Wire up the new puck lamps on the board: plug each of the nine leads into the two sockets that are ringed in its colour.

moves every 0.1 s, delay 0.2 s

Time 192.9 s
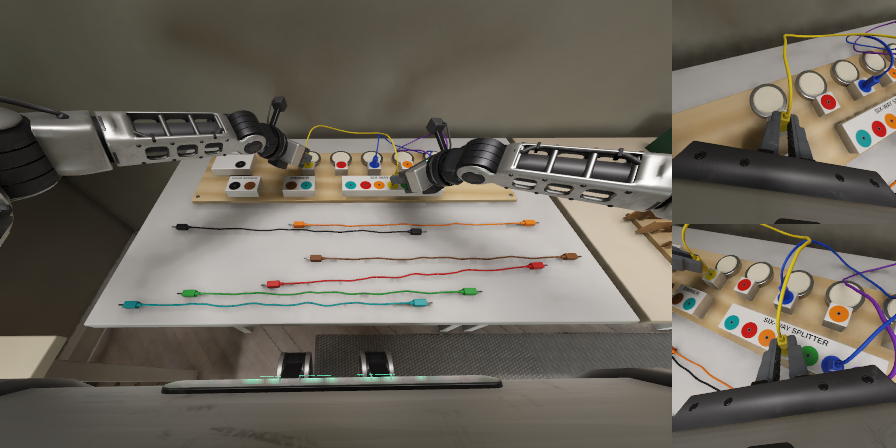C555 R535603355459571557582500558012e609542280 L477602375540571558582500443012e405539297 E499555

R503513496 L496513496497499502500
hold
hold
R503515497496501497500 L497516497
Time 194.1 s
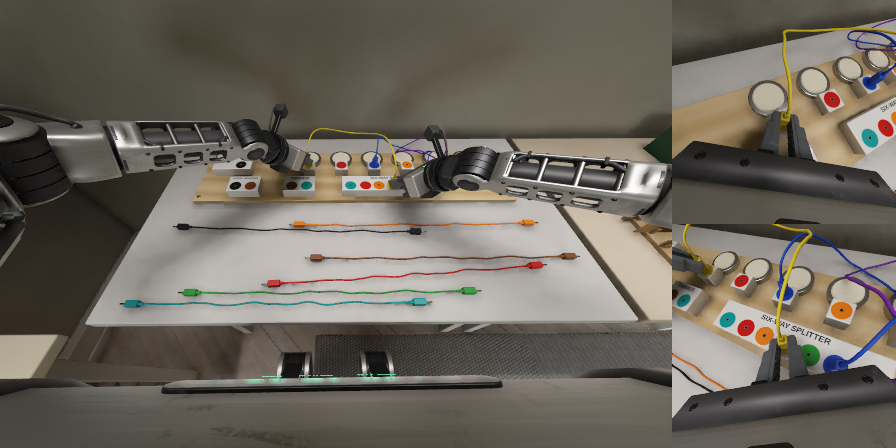C554 R535605356459570558581499558012e609544281 L477605377541570558582500443012e406541298 E499555

R500497500 L501495500500500500500
hold
hold
R501500499 L499499500
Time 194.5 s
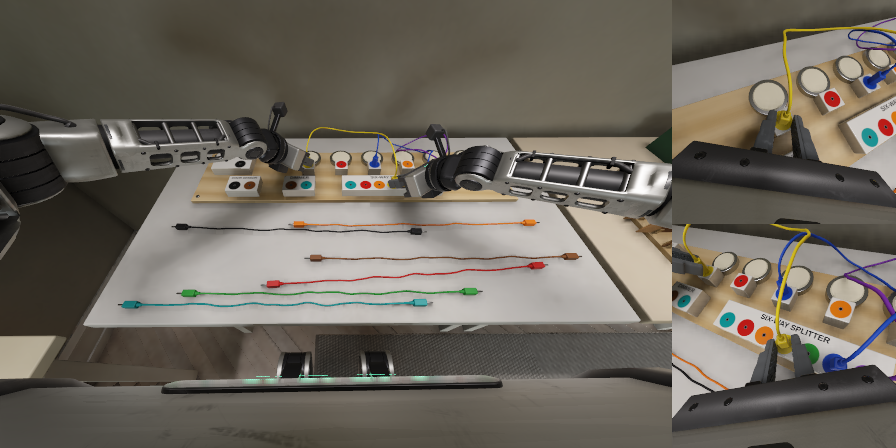C555 R535605355459570558582500557021e610543279 L477604375541571558582500443022e405540297 E499555

R502496498 L498496498
R504485494 L496485494e491488497
R506473491e511484490 L494472491e486482495
R509460485 L492460485e482478491
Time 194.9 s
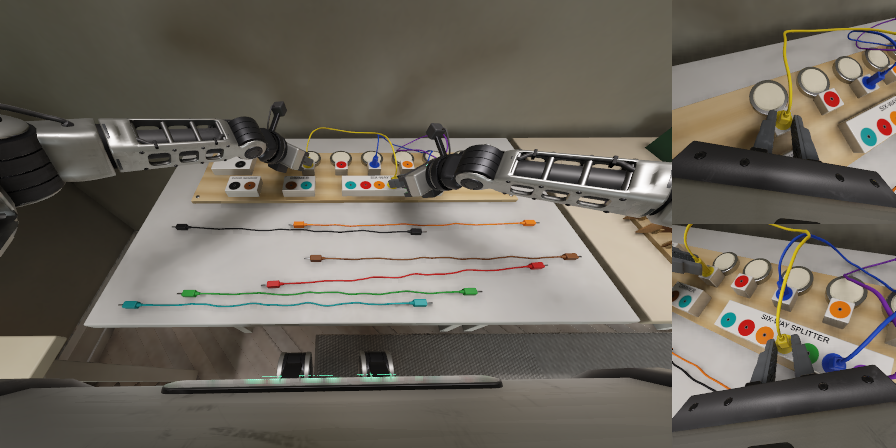C555 R535604355459571558582500557021e610543278 L476604375540571558582500443022e405540297 E499555

R510452481 L490453481e477475486
R511452478 L489453478
R510456478 L490457477
R508466481 L492467481
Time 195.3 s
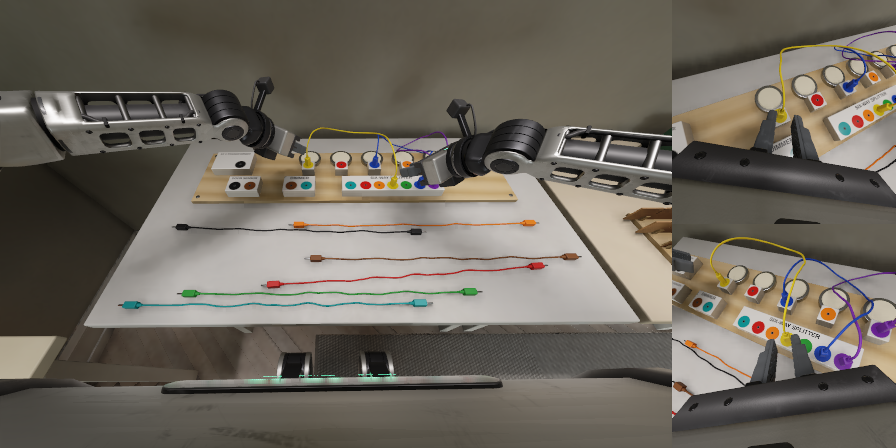C555 R539585347459571558582500557021e618532269 L472585368540571558582500443022e394528291 E499555

R506477485 L495478486
R503489493 L498489493
R501496498
L500501500
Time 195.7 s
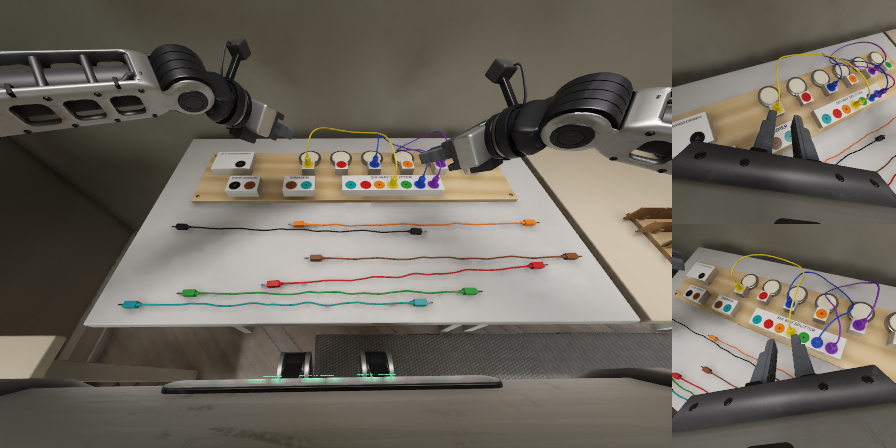C555 R543571340459571558582500557021e621529262 L469571360540571558582500443022e389523286 E499555

hold
B500500501
B500500510
B500500524
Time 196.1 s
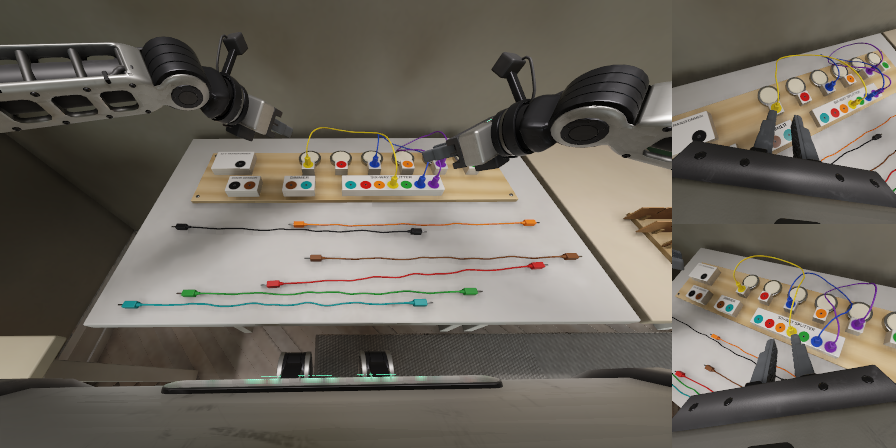C555 R543571340459571558582500557021e621529262 L469571360540571558582500443022e389523286 E499555

R499501501 L498500500 B500500531
B500500526
R500500500
L502500500
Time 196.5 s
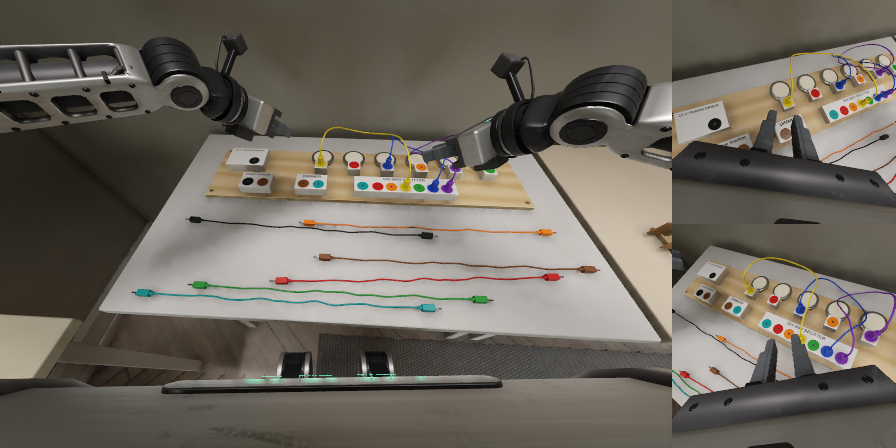C555 R543571340459571558582500557021e622529261 L469571360540571558582500443022e390523287 E499555

hold
hold
hold
R504500495 L485500494
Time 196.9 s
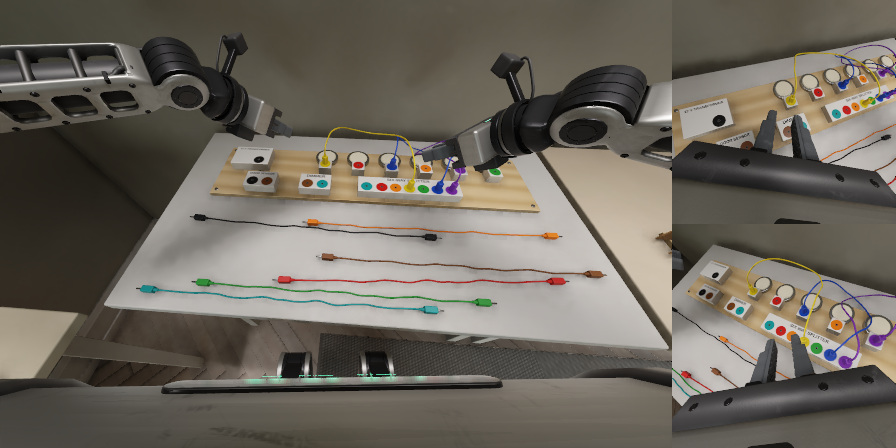C555 R543571340459571558582500557021e621529262 L469571360540571558582500443022e389523286 E499555

R509501489499499498500 L469501488499501502500
R509501486495496491500 L462501485496505509500
R507502488491492484500 L464502486492510517500
R505503491489490480500 L469503489490512522500
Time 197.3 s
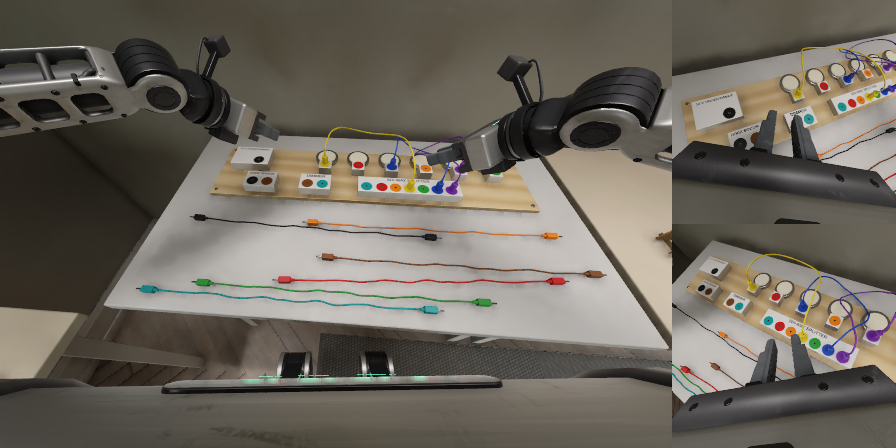C555 R545572337461573556581499558021e622529260 L460572356539573556581502442022e385524281 E499555

R504504492488489478506 L474504490489513523505
R503505491487489478500 L476505490489513523500e511484510
R503506491487489478505 L477506490489512523506
R504507491488490478500 L476507490489512523500
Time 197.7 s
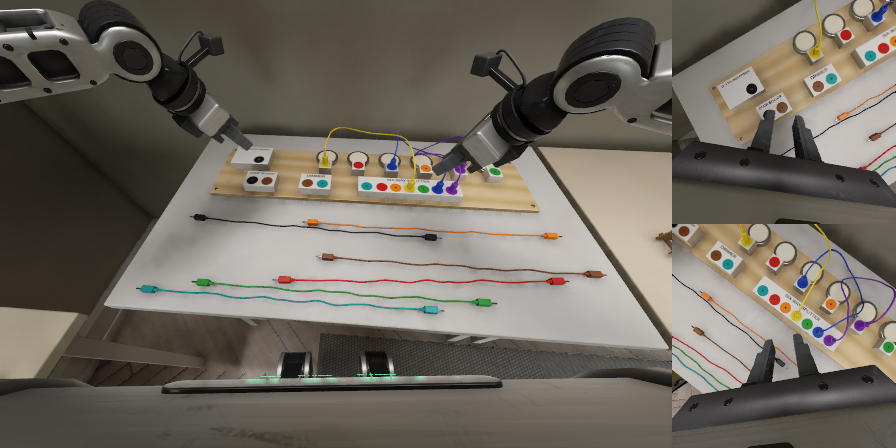C555 R547573332478590538569487572027e619526268 L447573351522590539566516426027e383519279 E499555

R504509491488490478500 L476509489489513523500
R504510491488489478500e477490527 L476510489490513523500
R504511491488489478500e474492527 L476511489490512523500
R504512490488490478500e472494526 L476512488489512523500
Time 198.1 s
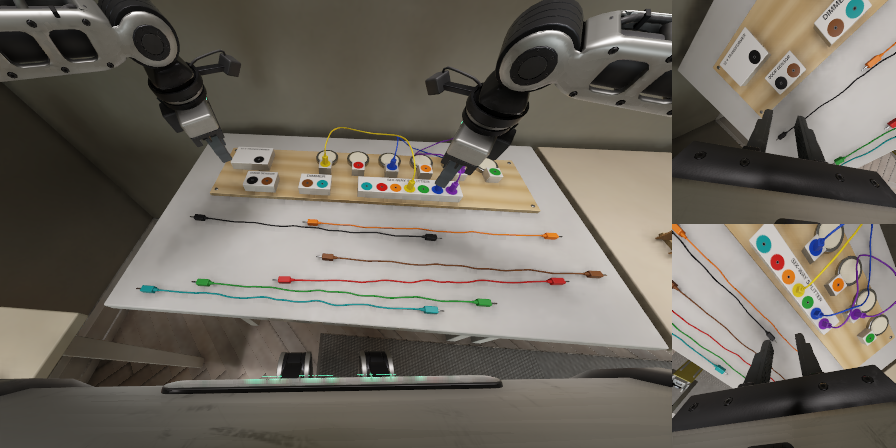C555 R549577328509598516548481586032e607521284 L435577346491598520540522411032e390513285 E499555

R505515489488490478500 L476514489489512523500
R505516490488489479500 L476516488490513523500
R504518490488489479500e466494522 L476518488490513523500
R504521489488490478500e460489522 L477521488490512523500
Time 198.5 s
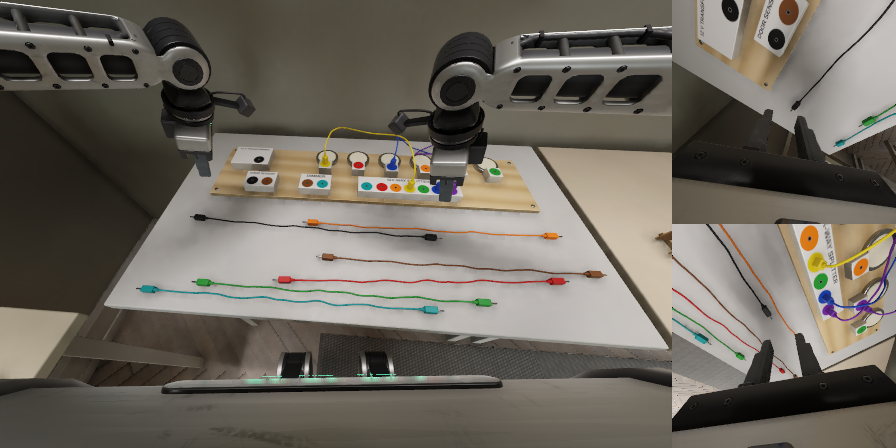C555 R551582324536593504530485594032e598520292 L426582342464593510519518403032e394513288 E499555

R506523490489490479500e460498520 L477524489490512522500
R507532490490491483500e468515516 L476532489491510518500
R506540491492493487500e476524512 L477539489493508514500
R504538494496496493500 L485538493497504508500e501528504
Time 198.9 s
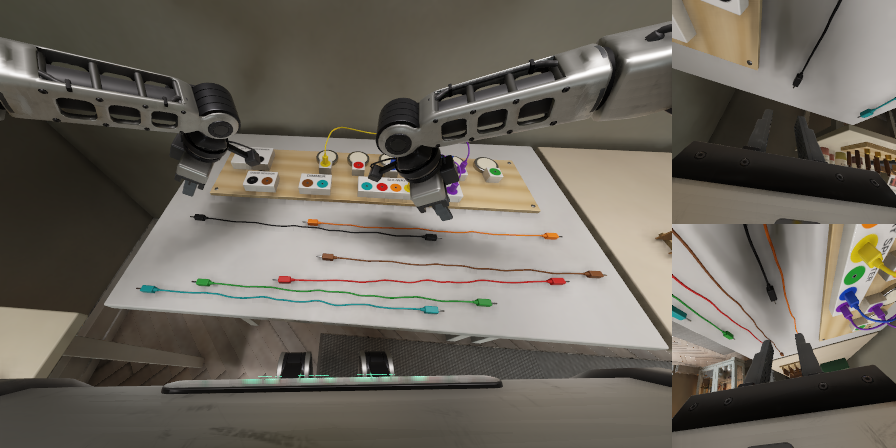C555 R553594319566575496510497599032e579520303 L414594336435575507494504400032e400517294 E499555

R502529497499499498500 L493530497
R501516499 L498516498500500500500
R500506500 L500505500
hold
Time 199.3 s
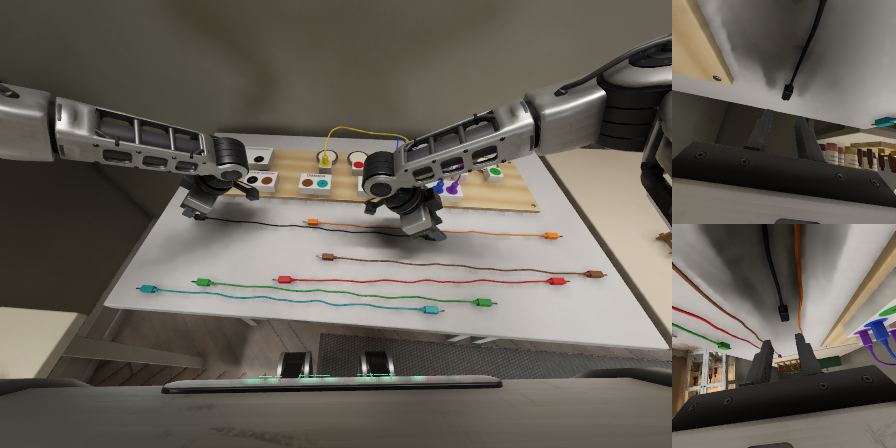C555 R555606317571570495506501600032e575527305 L410606334429570507490500400032e401525295 E499555

L500500500
R499501500500501500493 L500501500500500500493
R498506504500502500500 L500506501
R498511507500503500500e496504501 L501512502500501500500e501511501
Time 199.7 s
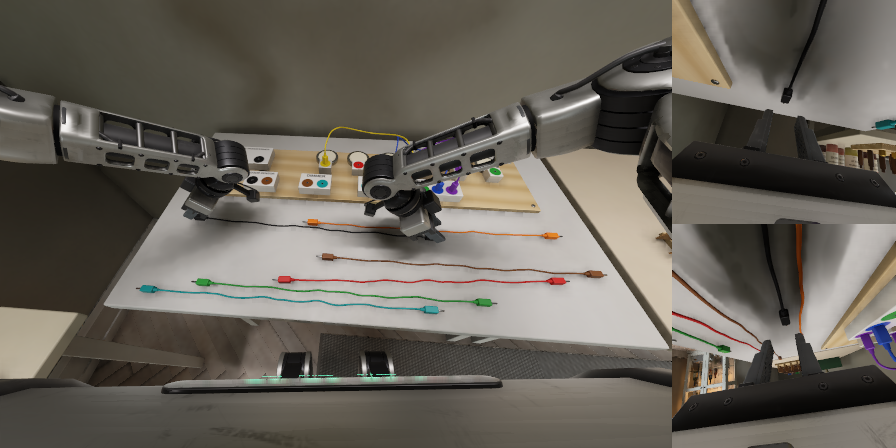C555 R555607317571571495507500600032e574528305 L410607334430571507490500400030e401526296 E499555

R498515506500503500500e494510501 L501515501e498516499
R499515502e495511501 L500515500e501515500
R500511500 L500511500
R500507500501500500492 L500507500500500500492
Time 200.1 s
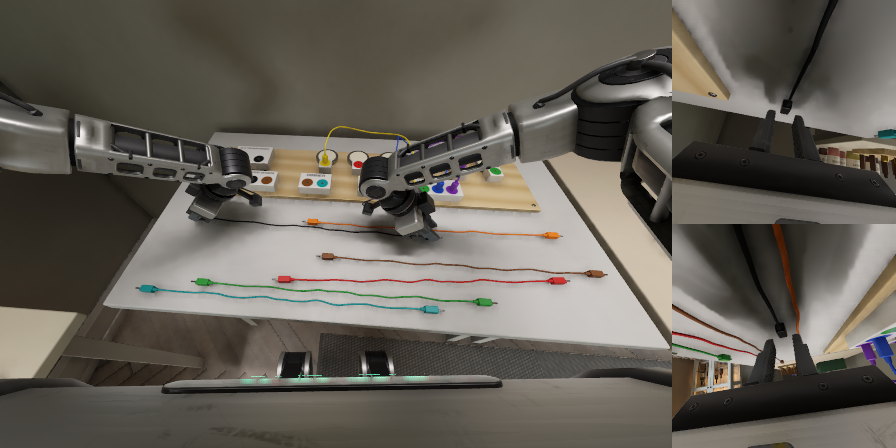C555 R554613319570571492511500599025e571532306 L410613334430571507489500401025e402532296 E499555

R500505500 L500505500
R500505500 L500505500
L500503500
hold
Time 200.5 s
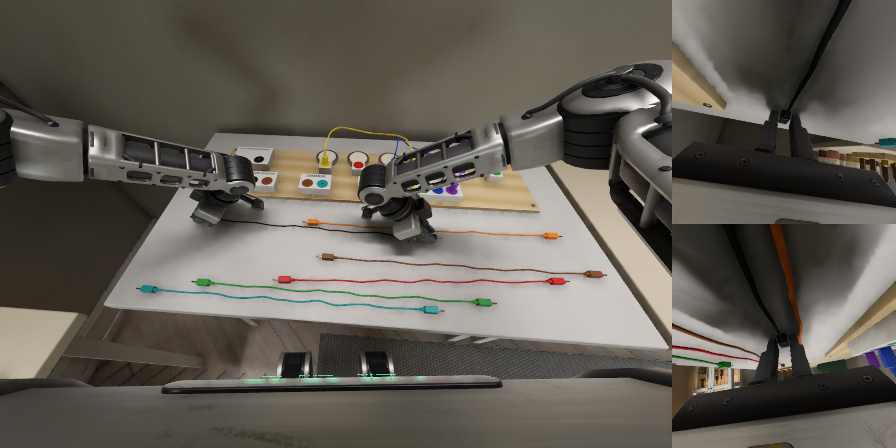C555 R554615319571570493511500599017e571534306 L410615334429571507489500401017e402533296 E499555

R500501500499500500483 L500501500500500499483
hold
hold
hold
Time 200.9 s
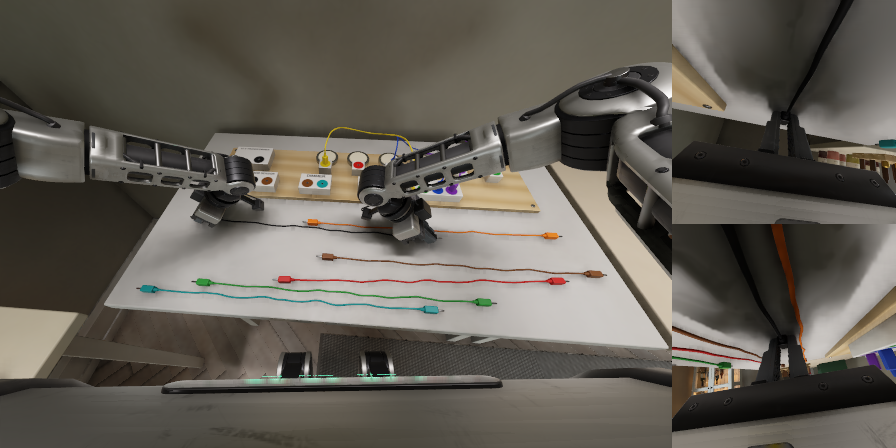C555 R554616319571570492511500599012e571534306 L410616335430571508489500401012e402533296 E499555

R497485501 L502486500
R492468503501500501500 L504469501
R485454506502501503500 L506454504501499497500
R478449510503503506500e498468500 L507448507501498494500
R471448514504505511500e495458498 L506447511501496488500
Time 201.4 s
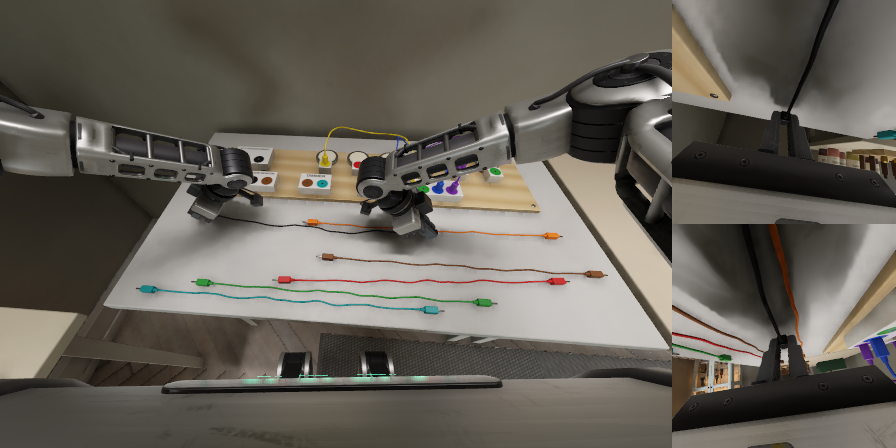C555 R551606320570571493511499599012e572528306 L411607335431571508489500401012e399527295 E499555

R465450518505507515500e496462496 L505450513500494484500
R461453521506509518500e497474496 L505454516499492481500
R458457524505511519500e494483498 L505457519499492479500
R455463527504512520500e488489500 L505462522498491478500
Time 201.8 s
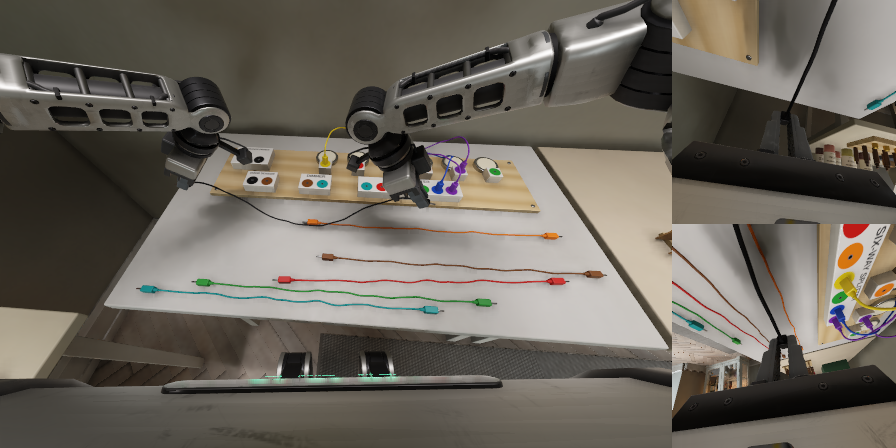C555 R538584327555583493520495598012e570512305 L414584340445584504497503400012e394517289 E499555

R452467530505512520500 L505467524498490478500
R450472534507512520500 L507472527499489478500
R448477536508513521500 L507476529501489478500
R447483536511514521500 L506483530504489478500
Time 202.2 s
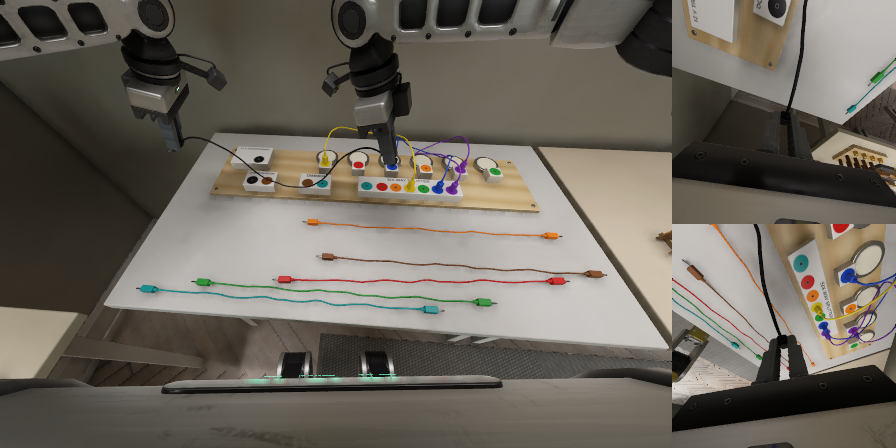C555 R518568339526596492538497592012e563509305 L416568350476597495512498401012e395513290 E499555

R448488537514514520500 L505488530507489478500
R450493536516513519500 L505491529509489478500e501504501
R453496534517512518500 L506495527511489479500
R455498533519511518500 L506498527512490479500
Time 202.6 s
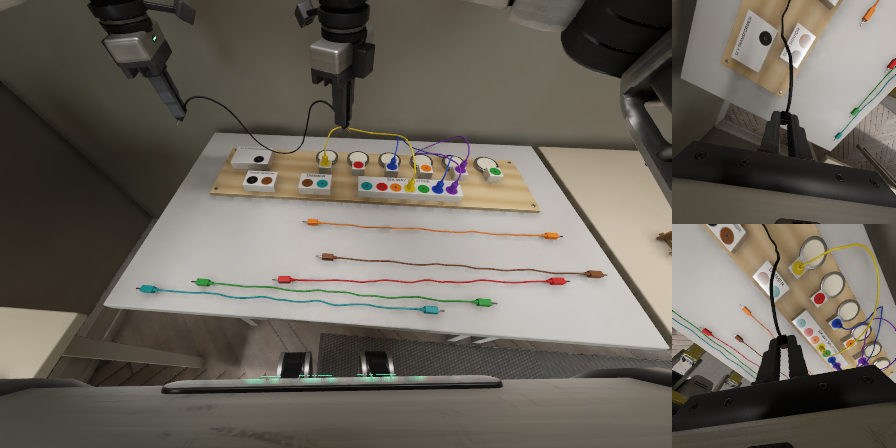C555 R498561353499600504555497583012e555510306 L419561361506600499525497403012e398515292 E499555

R455501533519511518500 L505501526512491479500
R454507532519511518500 L505505526512492479500
R456513531518510518500e484515501 L504511525511492479500
R463528525515508517500 L503526521509493480500
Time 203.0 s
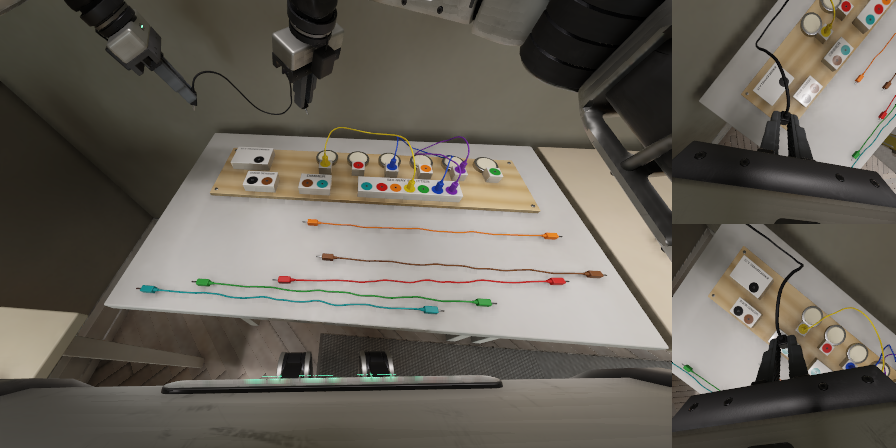C555 R477559368476592531570494571012e548514307 L422560373537591518540502408012e396520291 E499555

R470541515512507515500 L506539515506495483500
R469542492508504510500 L517540507503497490500
R465534470504502504500 L529531500502498496500e496516495
R460523458 L536520496e497509497
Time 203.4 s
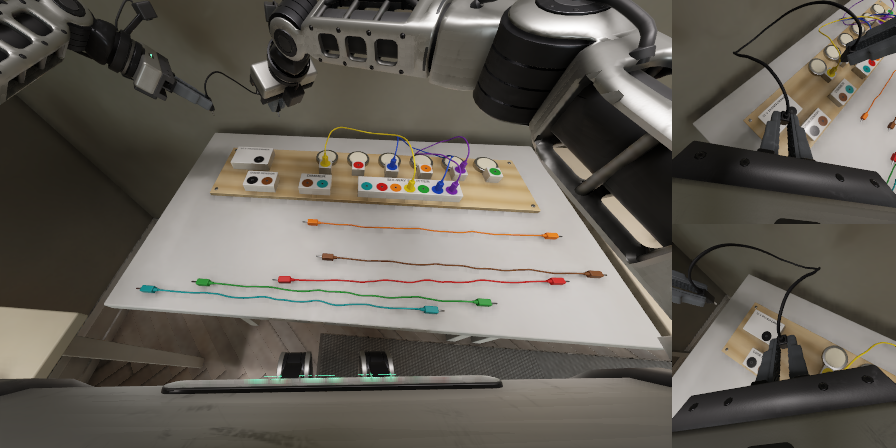C555 R461570378461574554580499559012e542523308 L424570382559574534550501413012e395532291 E499555

R460518458500500500500 L536517496e501506500
R473531471 L526530498e506512504
R487546486 L513544499e509521504
R496543496 L504543500e509522503
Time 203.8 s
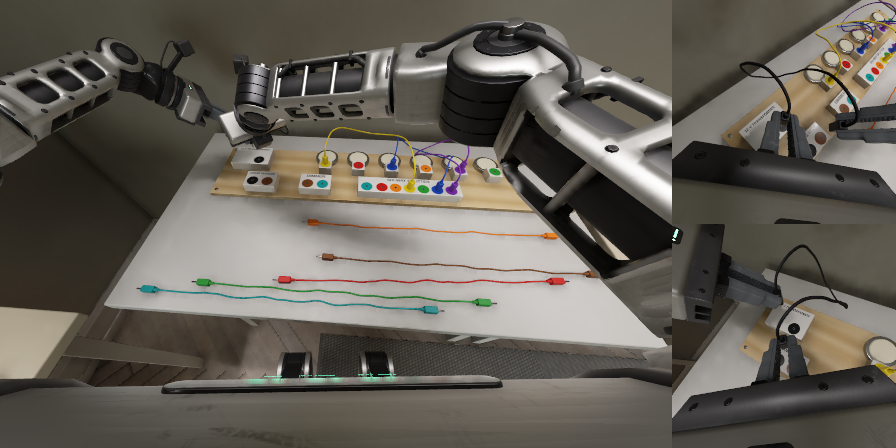C555 R443582362459571558581500558012e531529305 L439583381560571537551501414012e395539291 E499555

R499532499 L500531500e507515502
R500516499 L500516500500500500500e505508501
R500505499 Le502502501
hold
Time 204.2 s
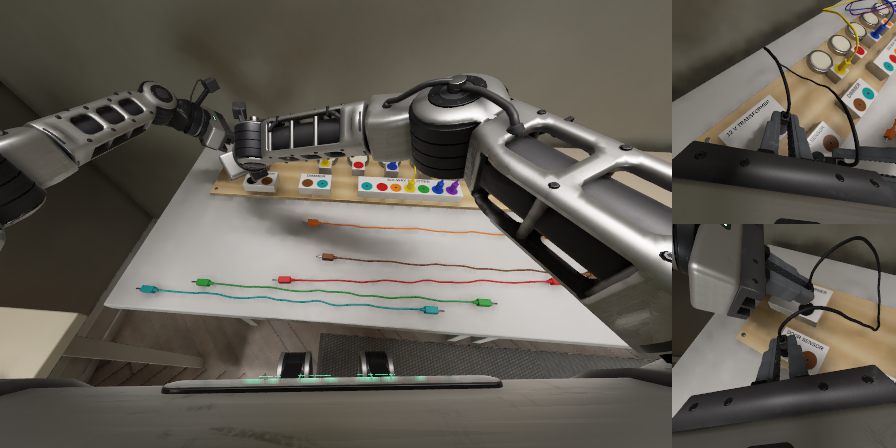C555 R441599360459571557581500558012e527537304 L441599381561571536551500414012e398546291 E499555

hold
hold
hold
R500502501 L499502499
R499505502 L498505500
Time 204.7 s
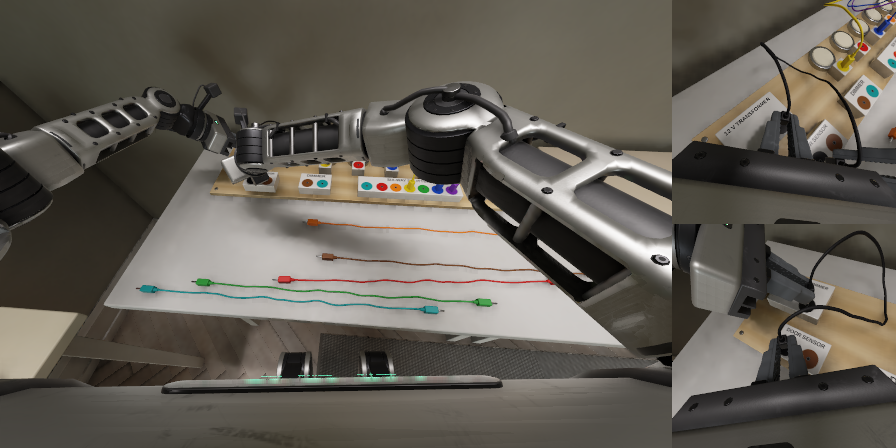C555 R441599359459571557581500558012e528537304 L441599381561571536551500414012e398546291 E499555

R499507501499500500500 L499507500
R500507500 L500507500499500501500
R500507500 L500506499
R501509500499500499500 L500507499
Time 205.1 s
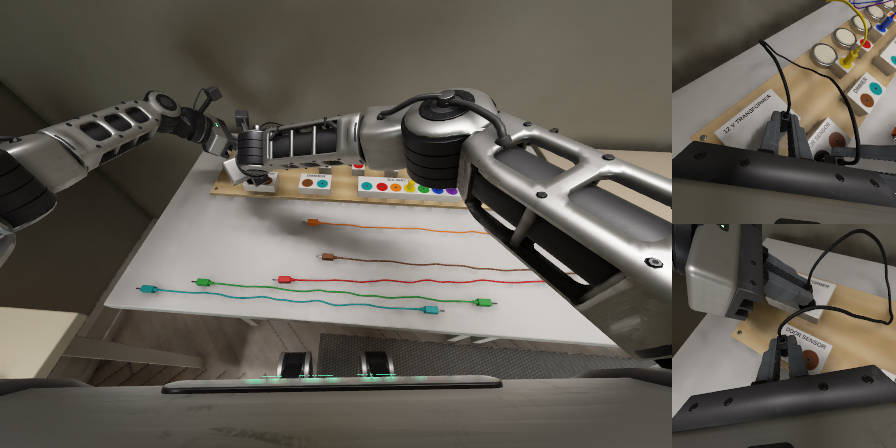C555 R441601360459571557581500558012e527539303 L441602381560571536551500414012e399547291 E499555

R504512500499500498500 L499512497499500501500
R505513499498500498500 L499513496
R505512499 L498511496498501502500
L498511496
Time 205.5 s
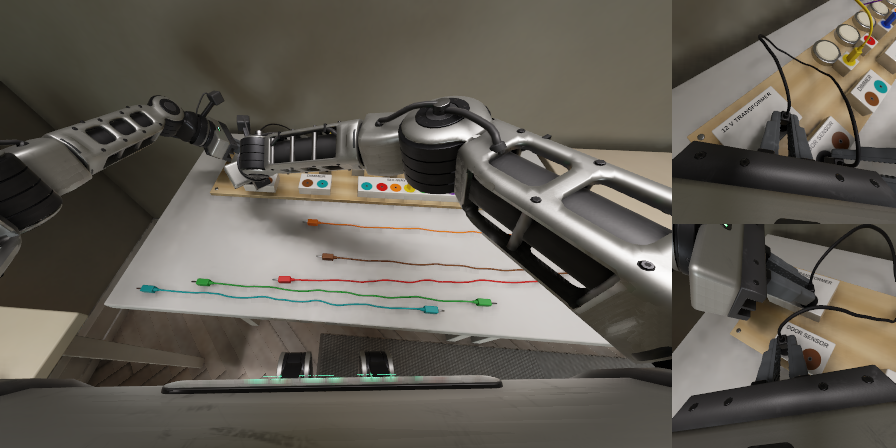C555 R440604360458571557581501559012e526541303 L441603381560571537552501414012e399548291 E499555

hold
hold
R505515500 L499514497
R504520500 L499519497
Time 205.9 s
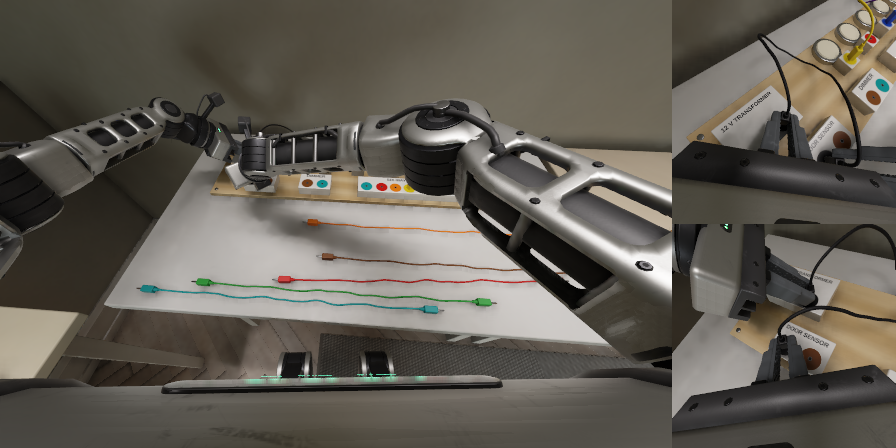C554 R440604360458571557581501559012e526541303 L441604381560571537551502414012e399548292 E499555

R504521500497501496500 L499519497497500502500
R504518500 L499520497496500503500
R504519500
hold
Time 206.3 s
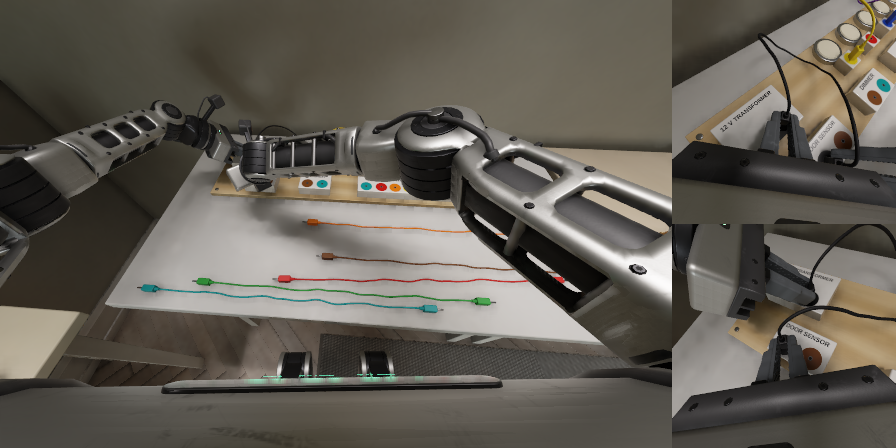C554 R440605361458570557581500559012e525543303 L440605382560571538552502414012e400549293 E499555

hold
R503509500498501498500e499498500 L500510499497501501500
R502501501499501499510e500494502 L500502500498501500510
R502499501 L500500500499501500500
hold
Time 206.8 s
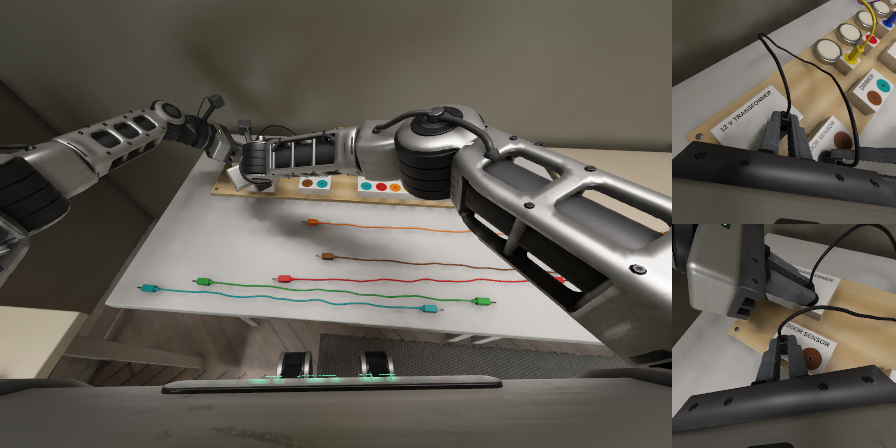C554 R440605360458570557581500559012e526542303 L441605382561570537552501414012e400549292 E499555

R499498499500500500500
R499500499 L500499500
R501500499 L499499499
R503497497 L498496498
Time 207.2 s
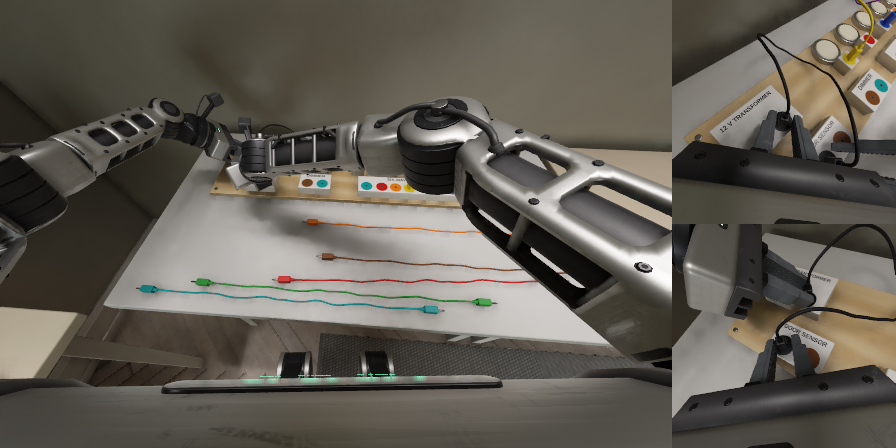C555 R441604360459571557581500558022e526540303 L441604381561571536551500414022e400549292 E499555

R508484494 L495485495
R515472490 L493473491
R529465485e538469512 L496465485e476479487
R542464480499500499500 L500464481500500501500
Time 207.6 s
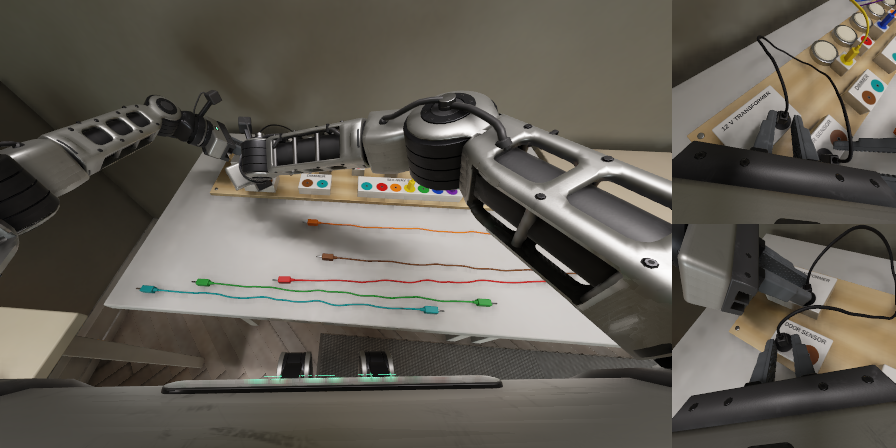C555 R443600358459571558581500558022e532536305 L439600379561571536551500414022e395545289 E499555

R551468479498499496500 L505468478499501503500
R556473480496497493500e553466500 L510474476498503507500
R560479480493495489500e551463494 L515479475497504512500
R563483480491493485500e547464489 L518482474496505516500
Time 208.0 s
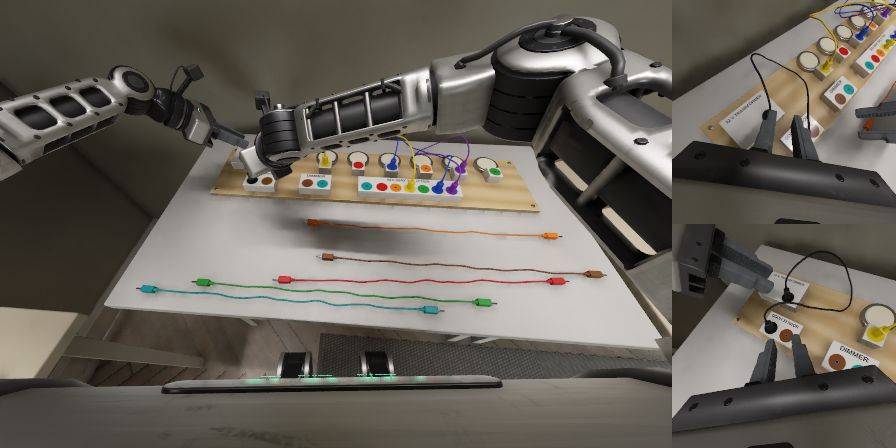C555 R462585349461573556580498560022e554521308 L440585371558573535550501413022e386536283 E499555

R564486480489492483500 L520486474495506519500
R566488481489491481500 L522489474495507520500
R567492480488491480500 L523492474495507521500
R568494480488491480510e534485482 L523493473494506521510e520477517
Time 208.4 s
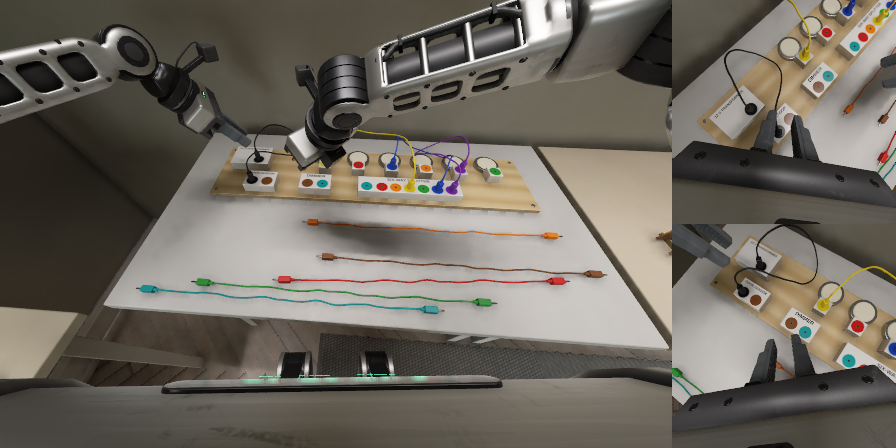C555 R489577341473587542572490568022e574508302 L448577359540588526542508409022e388526285 E499555

R568496480488491481500e532487481 L523496473494506521500e524477518
R568498479488491481500e529491481 L522498474495507521500
R569501479488491480500e528495481 L522501474495507520500
R569503479489491480500e526498481 L522502474495506520500
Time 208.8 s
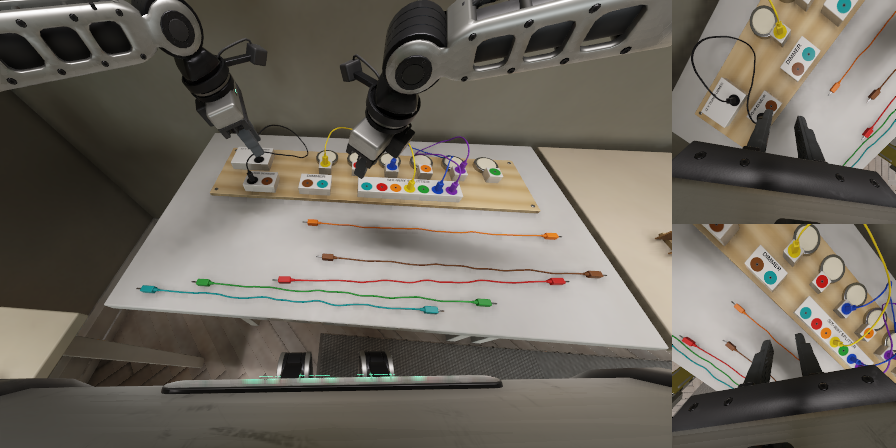C555 R515575333492596526560484578032e585504296 L457575349516597518531512406032e395519291 E499555

R569505479489491481500e524500481 L522504475495506521500
R569507479488492481500e523501481 L522506475495506521500
R568509479488492481500e521504482 L521509475495506520500
R567510479489491481500e521508482 L520511475495506519500
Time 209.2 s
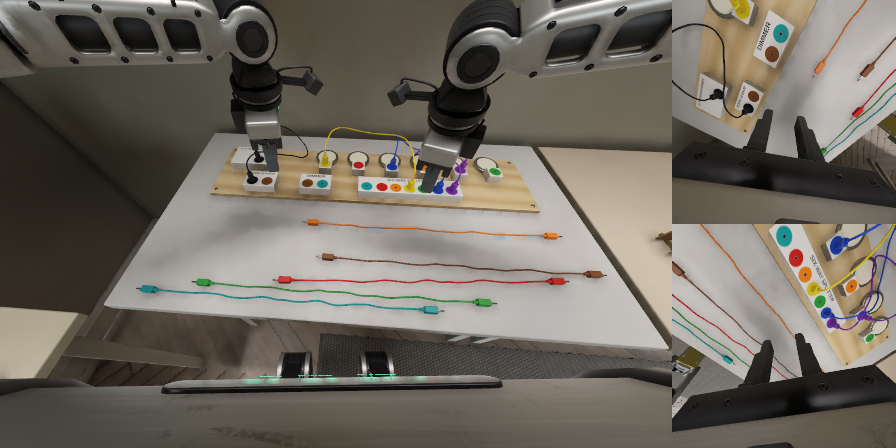C555 R548576323520597509542483589032e600503285 L468576336482598510516513402032e416511301 E499555

R567512479489491481500e524517481 L520512476495506519500
R567514479489492481500 L520514477495506519500
R566516479490492481500 L519516477495506519500e555502503
R564517479490492482500e522523476 L518516478495506518500e555504500
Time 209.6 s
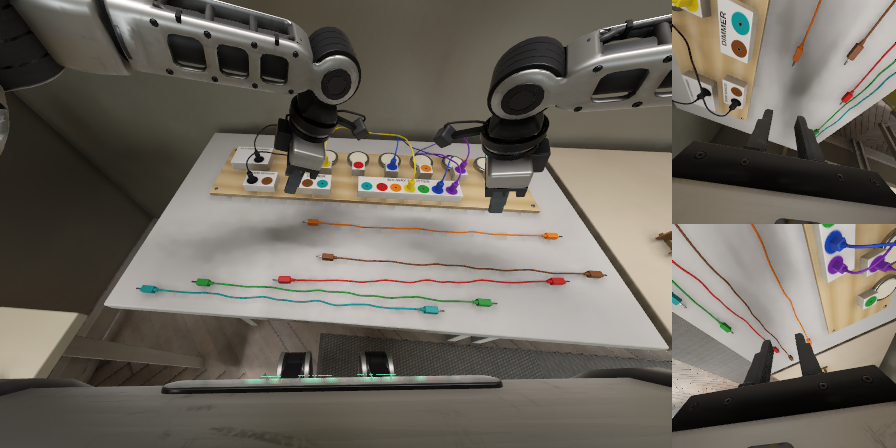C555 R577581314546589498526489596032e610508276 L476581326455589506504509400032e437513305 E499555

R564518479491493485500e525532469 L517517479496505516500e548511497
R564519480493494488500e525535460 L517519479497504513500
R562520480495496492500e523535452 L516519479498502508500
R561522481497498495500 L516521480499501504500
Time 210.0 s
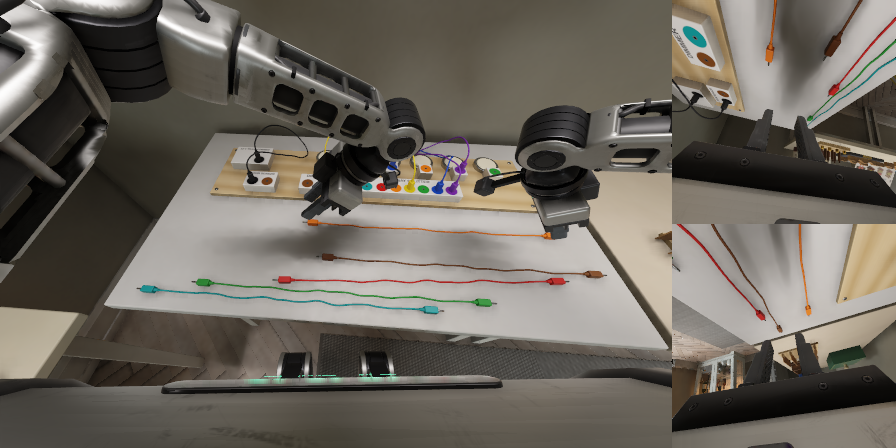C555 R604588305565575493513497599032e620521263 L484589316434575505494502400032e458517304 E499555

R558525482 L515525482
R551528485500500498500 L513528484
R535528489 L508528489
R520525494 L504525494
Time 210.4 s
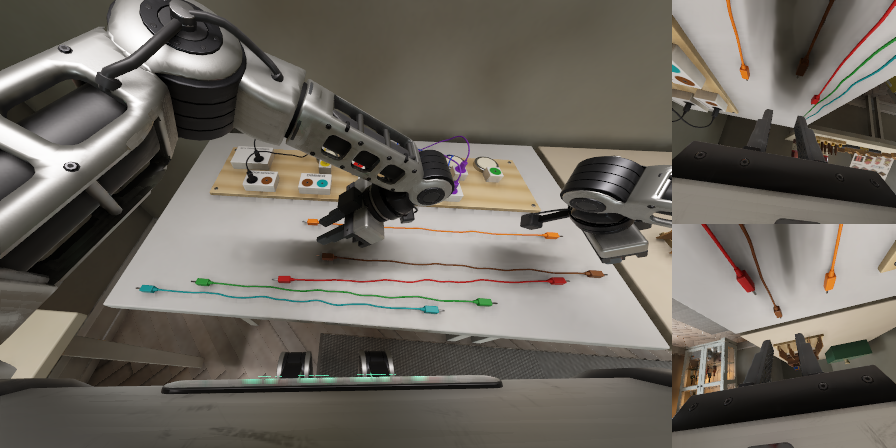C555 R627596298570571493511500599032e625528247 L490597308429570505493500400032e466523303 E499555

R509515498 L502515498
L501505500
R500501499
hold
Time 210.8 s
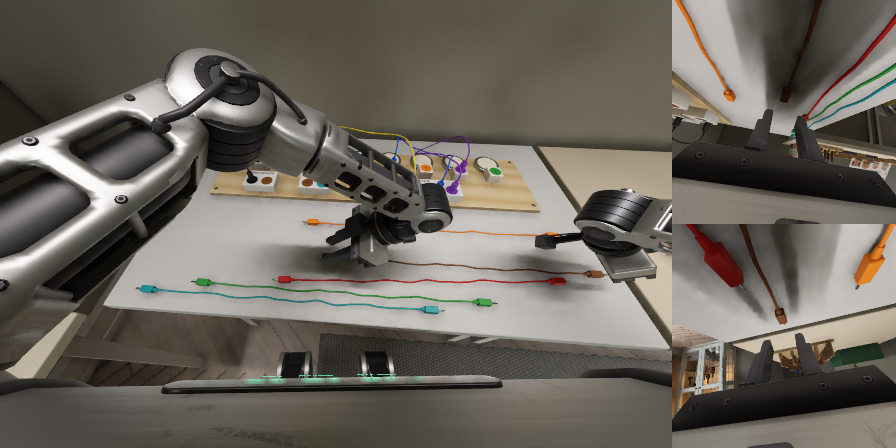C555 R637606294571571493511500599032e626530243 L493607305429571505493500400032e470531301 E499555

L500500500
hold
R499503501500499500493 L499503501500500500493
R497509503500497500500 L497509503500499500500
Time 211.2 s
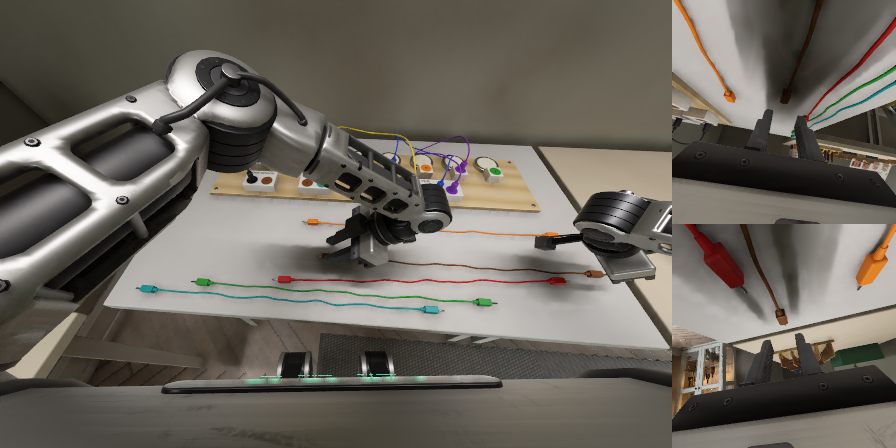C555 R637606294571571493511500599032e626530243 L493607305430571505493500400032e469531301 E499555

R497514504500496500500 L497514503500498500500
R499515502e498503508 L499516501
R500513500e498505505 L500513500
R500509500e498503503 L500508500
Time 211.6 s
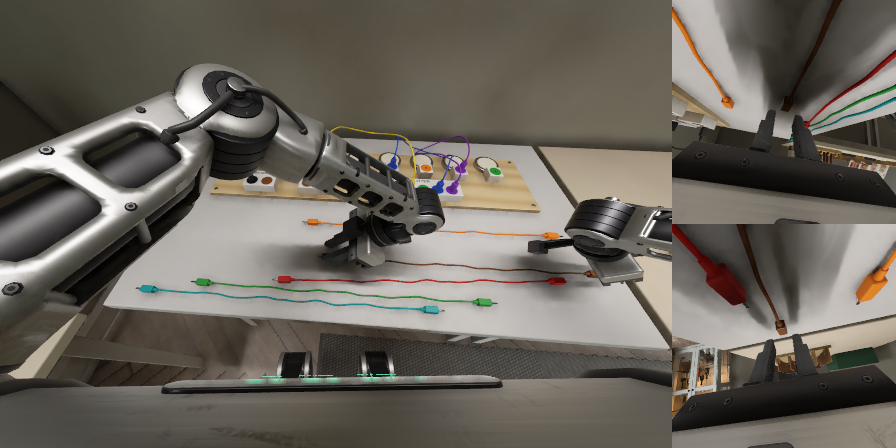C555 R636611295571570495507500600025e626530247 L492612306429571504495500400025e470534301 E499555

R500506500500500500492e499503503 L500506500500500500492e499507499
R500505500e499503502 L500506500
R500504500 L500504500
hold
